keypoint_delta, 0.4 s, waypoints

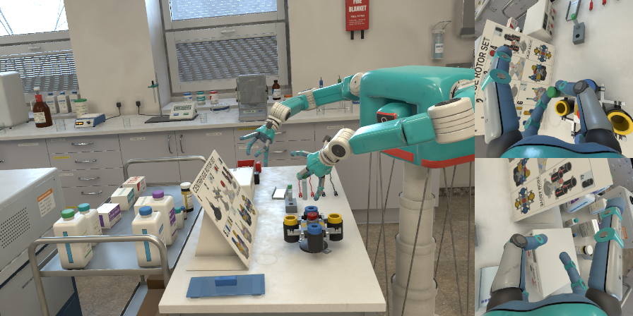R 24 466 1677, -60 64 -48, -63 -1 77, 31, tips 0 -22 123, 90 0 114, 0 22 123, -92 0 112. L 176 453 1316, -45 62 65, 82 0 57, 12, tips 0 12 123, 80 0 120, 0 -13 123, -80 0 119. Base. Camera 679, -2 28 96, 100 8 0

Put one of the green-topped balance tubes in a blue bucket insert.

R500500499503501497498501504t500500500i504500497m500500500r495500496 L513512412480500487502500499t500495497i500500500m500507497r500500500 B500500500
